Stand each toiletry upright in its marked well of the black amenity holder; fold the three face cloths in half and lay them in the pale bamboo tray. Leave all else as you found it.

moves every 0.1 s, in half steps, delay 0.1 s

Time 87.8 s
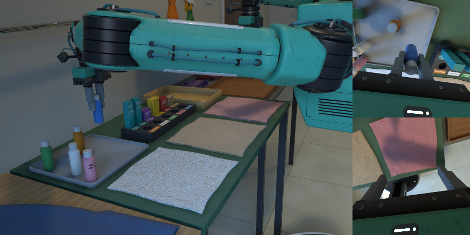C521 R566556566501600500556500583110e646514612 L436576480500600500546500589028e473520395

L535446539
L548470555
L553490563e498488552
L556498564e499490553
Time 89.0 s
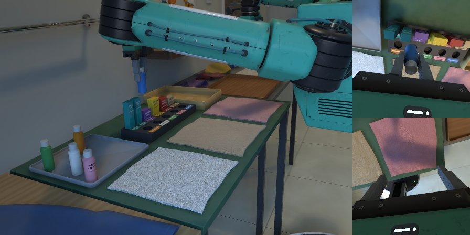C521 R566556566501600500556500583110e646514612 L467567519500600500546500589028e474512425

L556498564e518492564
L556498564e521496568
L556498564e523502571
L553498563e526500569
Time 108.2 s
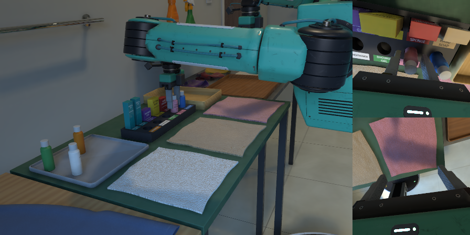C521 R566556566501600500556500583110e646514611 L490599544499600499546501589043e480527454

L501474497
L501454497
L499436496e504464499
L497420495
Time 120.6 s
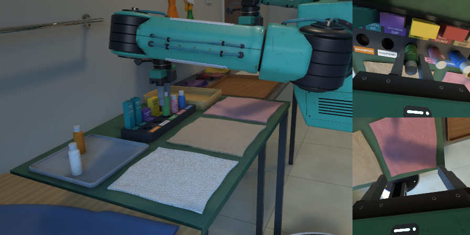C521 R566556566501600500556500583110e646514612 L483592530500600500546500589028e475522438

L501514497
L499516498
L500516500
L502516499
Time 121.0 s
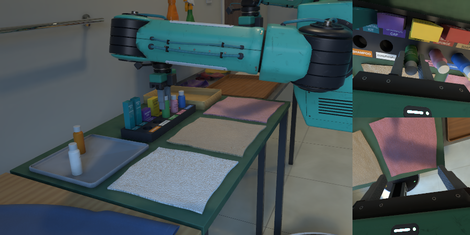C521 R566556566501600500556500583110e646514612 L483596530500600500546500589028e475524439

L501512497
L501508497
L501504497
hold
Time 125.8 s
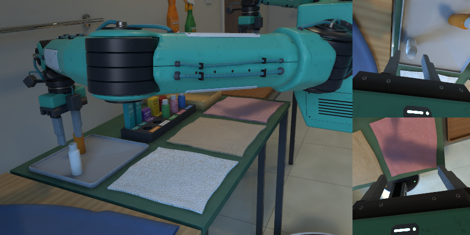C521 R566556566501600500556500583110e646514612 L427587441500600500546500589046e481526366

hold
hold
L504498502
hold
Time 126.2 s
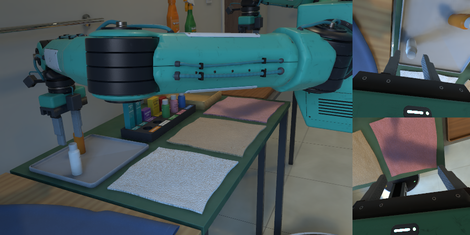C521 R566556566501600500556500583110e646514612 L427587441500600500546500589046e481526366

hold
hold
L503504501
L503512501
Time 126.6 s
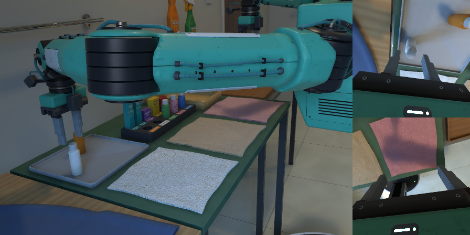C521 R566556566501600500556500583110e646514612 L427587441500600500546500589046e481526366

L502526499
L502538499
L503542498
L503540498e496506508
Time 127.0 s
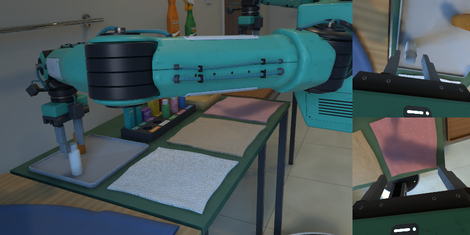C521 R566556566501600500556500583110e646514612 L428594442500600500546500589046e481528366

L502530499
L503516501
L503508501
hold
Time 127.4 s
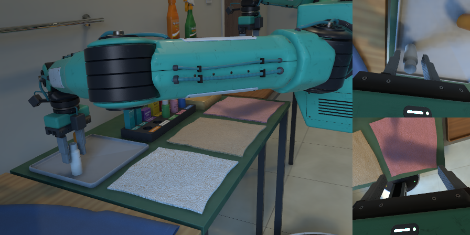C521 R566556566501600500556500583110e646514612 L428600442500600500546500589046e481529366

L502498499
hold
hold
hold
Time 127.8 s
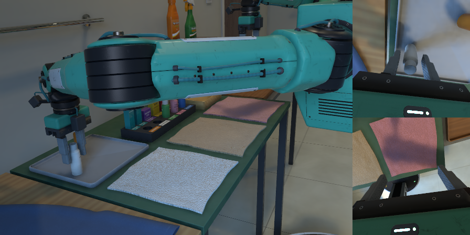C521 R566556566501600500556500583110e646514612 L428600442500600500546500589046e481530366

L502498499500500500496
hold
L502498499500500500496
hold
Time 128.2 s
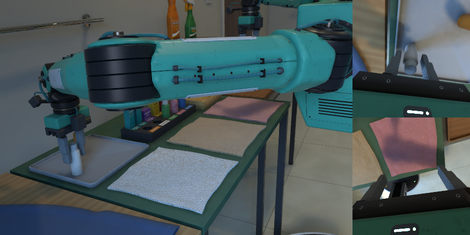C521 R566556566501600500556500583110e646514612 L428600441500600500546500589038e481530366

L502498499500500500496
hold
L503498501500500500496
hold
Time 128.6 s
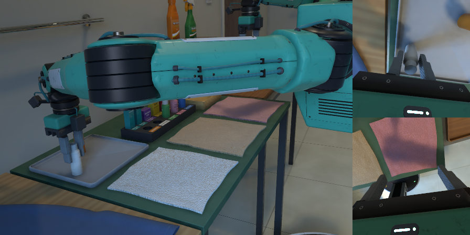C521 R566556566501600500556500583110e646514612 L428600441500600500546500589030e481530366

L503498501500502500496
hold
L502498499500500500496
hold
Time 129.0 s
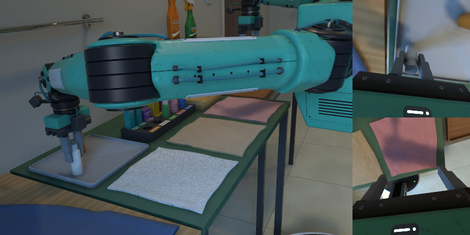C521 R566556566501600500556500583110e646514612 L428600442500600500547500588028e481530367

hold
hold
L502488499
L502476499
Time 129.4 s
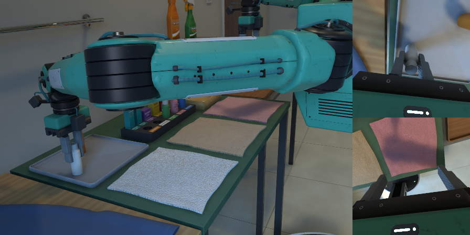C521 R566556566501600500556500583110e646514612 L428600441500600500547500589028e481530367

L502456499
L503440501
L507428510
L515426519
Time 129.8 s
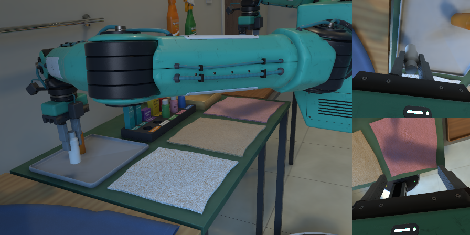C521 R566556566501600500556500583110e646514612 L428590441500600500546500589028e481528366

L529446541e490478525
L541474559e487480535
L547490567e484486541
L549496571e484490544
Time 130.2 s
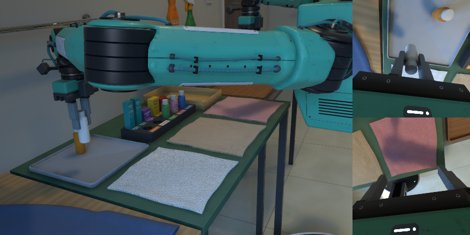C521 R566556566501600500556500583110e646514612 L434581452500600500547500588028e480523370

L549498571
L548498569
L548498569
L551498570
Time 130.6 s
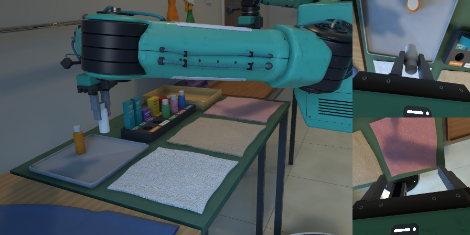C521 R566556566501600500556500583110e646514612 L444580468500600500546500589028e476521379

L549498568e488486558
L549498571
L549498571
L548500569500498500500
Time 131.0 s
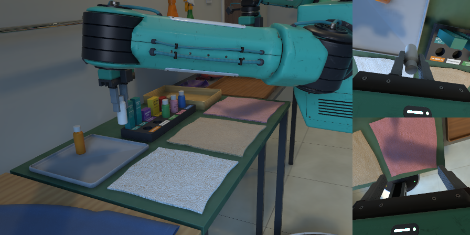C521 R566556566501600500556500583110e646514612 L455580484500600500547500589028e474519391

L548498569
L548496569e496492567
L548498569e499490568
L548498569e501494571
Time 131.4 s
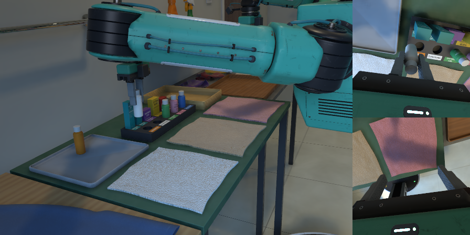C521 R566556566501600500556500583110e646514612 L465580499500600499546500589028e472518405

L548502569e503500570
L546510563e504504569
L535528546
L520542527
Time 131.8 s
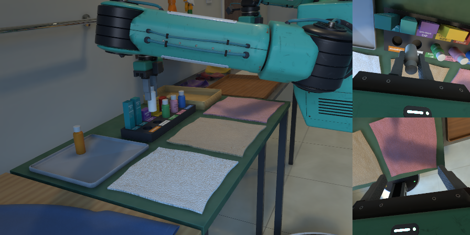C521 R566556566501600500556500583110e646514612 L474582514500600499546500589028e473517421

L509538511
L503524501
L501510497
hold
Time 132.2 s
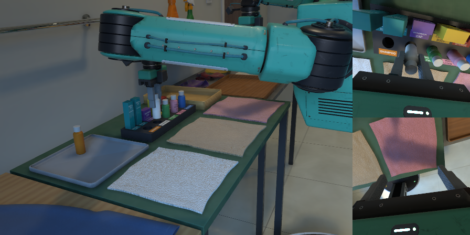C521 R566556566501600500556500583110e646514612 L476590517500600500546500589028e472521425

hold
hold
L501498497
L499498496
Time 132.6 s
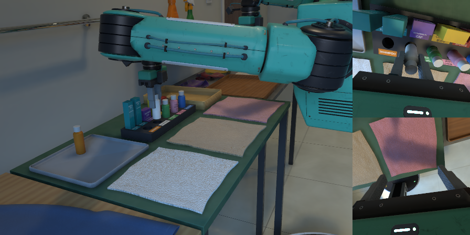C521 R566556566501600500556500583110e646514612 L476590517500600500546500589028e472521425

hold
L499498496
hold
hold
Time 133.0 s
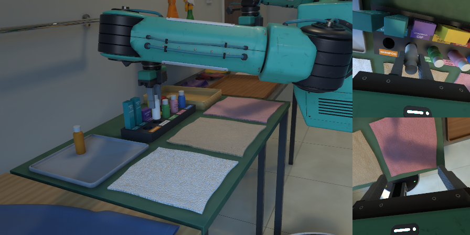C521 R566556566501600500556500583110e646514612 L476590516500600500546500589028e472521425

hold
L503502498
L504508499
L503508498
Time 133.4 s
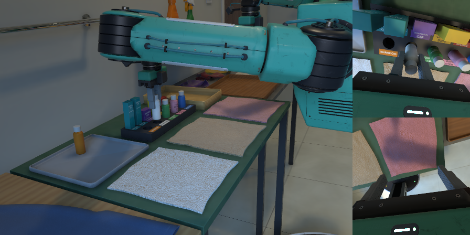C521 R566556566501600500556500583110e646514612 L476590516500600500546500589028e472521425

L502508499
L502510499
L501512497
L501514497
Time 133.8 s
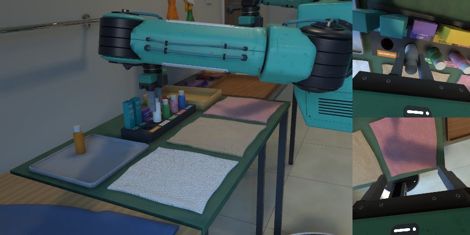C521 R566556566501600500556500583110e646514612 L476593516500600500546500589028e472523425

L501516497
L502516499
L502516499
L501512497e501502504
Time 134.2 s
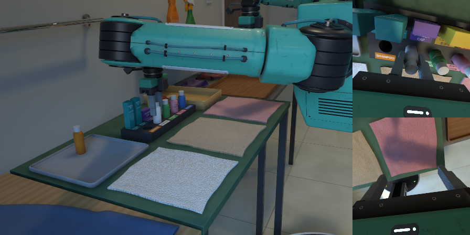C521 R566556566501600500556500583110e646514612 L476597516500600500546500589028e472525425

L501508497
L502504499
L502504499
hold
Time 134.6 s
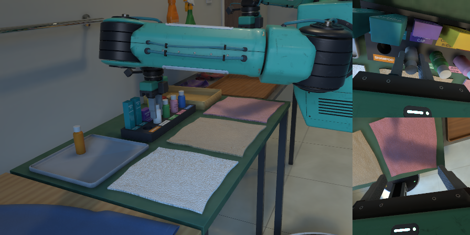C521 R566556566501600500556500583110e646514612 L476599516500600500546500589028e472525426

hold
hold
hold
L501500497500500500515
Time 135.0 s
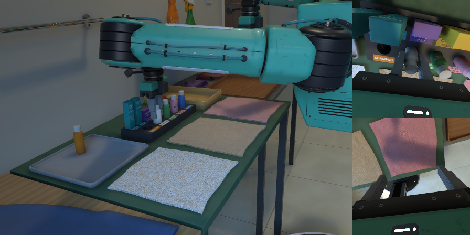C521 R566556566501600500556500583110e646514612 L476599516500600500546500589028e472525426

hold
hold
hold
hold
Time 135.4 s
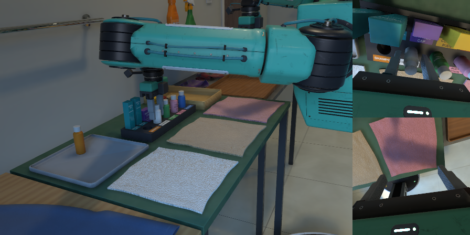C521 R566556566501600500556500583110e646514612 L476599516500600500546500589043e472525426

hold
L501488497501500502503
L501476497
L501456497
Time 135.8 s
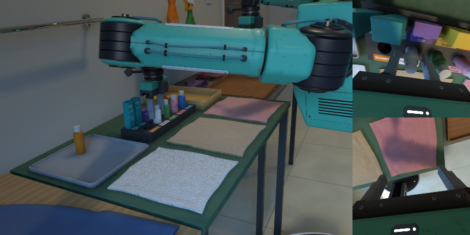C521 R566556566501600500556500583110e646514612 L476598516499600500546500589046e472525426

L499438498
L499422498
L496418493e507458496
L476432478
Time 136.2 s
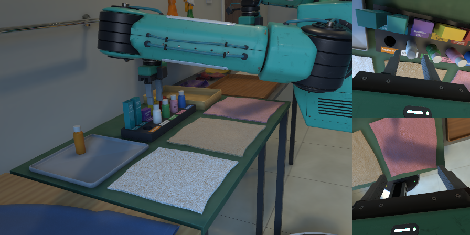C521 R566556566501600500556500583110e646514612 L476584516499600500546500589046e473520424

L454452463
L438478452
L429492446
L428500445
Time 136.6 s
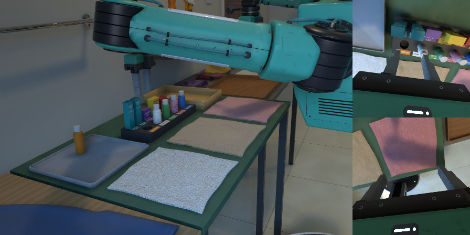C521 R566556566501600500556500583110e646514612 L465575508500600500546500589046e473515417

L431500445e498506461
L431498445500500500500e499506462
L431496445e500508467
L429500446e500508471
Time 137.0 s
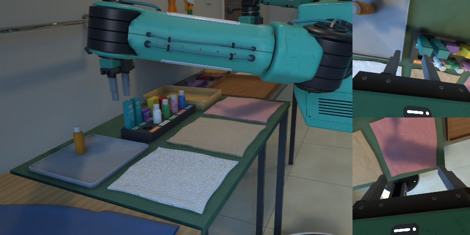C521 R566556566501600500556500583110e646514612 L450575496500600500546500589046e472517407

L428498445e500510474
L429498446e500508478
L429500446e501508483
L432506447e500510486
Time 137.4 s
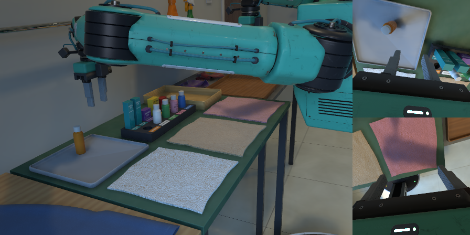C521 R566556566501600500556500583110e646514612 L434576484500600500546500589046e472519400

L437514451e499512491
L453532464
L470546476
L487540487
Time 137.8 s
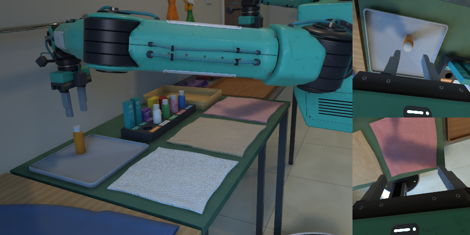C521 R566556566501600500556500583110e646514612 L421581475500600500546500589046e472521397

L498524497
L503512501
hold
L502498499
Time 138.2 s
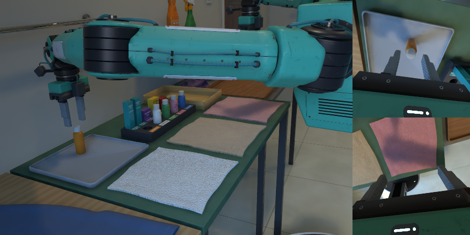C521 R566556566501600500556500583110e646514612 L420586474500600500546500589046e472525396

hold
hold
hold
hold
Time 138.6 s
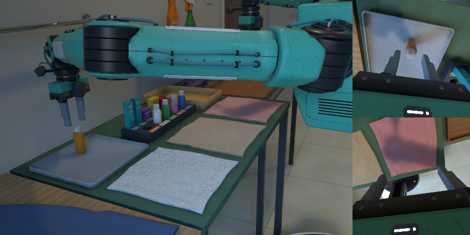C521 R566556566501600500556500583110e646514612 L420586474500600500546500589046e472525396

L503496501
hold
hold
hold
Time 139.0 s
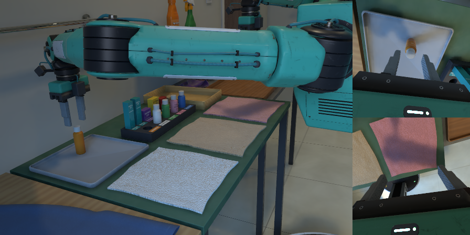C521 R566556566501600500556500583110e646514612 L420586474500600500546500589046e472524396

L502506499
L502514499
L503528498
L503538498502502499500
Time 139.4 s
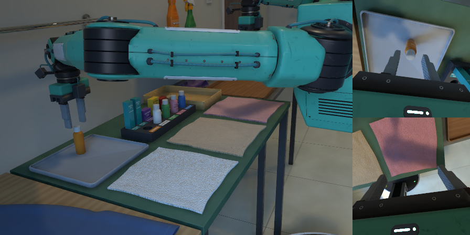C521 R566556566501600500556500583110e646514612 L420588474500600500546500589046e472525397

L502544499
L502542499e498512508
L504530499e498506508
L504516499e497510509
